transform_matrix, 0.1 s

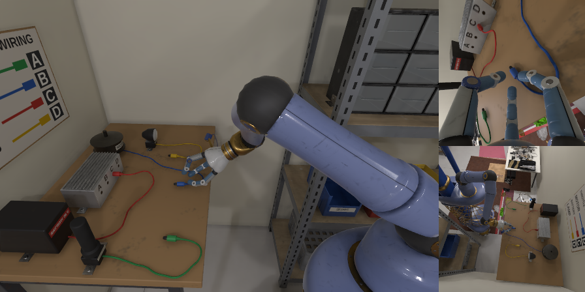R 521 -330 43, 80 9 -59, -59 -5 -81, 26, tips 0 -21 147, 18 11 147, -18 11 147. Base. Camera 414 253 552, 1 -83 -55, -100 -3 2
matrix: 0.102 -0.587 0.803 0.521 -0.995 -0.049 0.090 -0.330 -0.014 -0.808 -0.589 0.043; gripper: 0.026; thumb: 0.000 -0.021 0.147; index: 0.018 0.011 0.147; middle: -0.018 0.011 0.147
base: 0.000 0.000 0.000

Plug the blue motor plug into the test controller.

matrix: 0.061 -0.590 0.805 0.539 -0.998 -0.027 0.056 -0.326 -0.011 -0.807 -0.591 0.033
